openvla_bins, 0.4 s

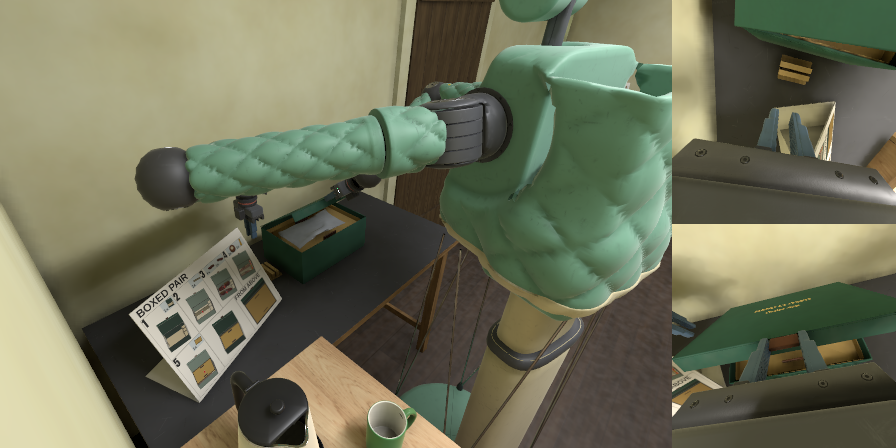R -12 -103 1304, -55 27 79, 69 -38 62, 40. L -298 33 1267, -1 85 53, 73 37 -58, 16. Base. Camera 1707, 1 -85 -53

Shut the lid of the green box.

148 190 144 142 120 140 84 128 128 128 128 128 128 37 128 128 128
